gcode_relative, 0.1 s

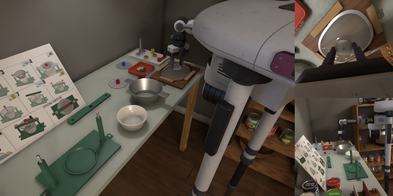R 641 -155 859, 0 0 -100, -7 -100 0, 53. Base. Camera -64 517 1360, 66 -44 -61, -56 -83 1

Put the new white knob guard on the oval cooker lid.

G91 G1 X0.0 Y0.1 Z-2.4 A0.0 B0.0 C0.0 S41.9
